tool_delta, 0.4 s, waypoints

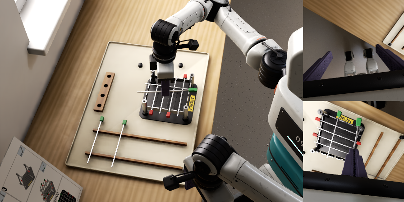R 1 1114 867, 0 100 0, 2 0 -100, 3. L 86 997 420, 0 100 0, -44 0 90, 128. Camera 1260, -3 80 60, 100 4 0

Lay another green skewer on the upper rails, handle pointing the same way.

R507478524500500525497 L500500500500500500500
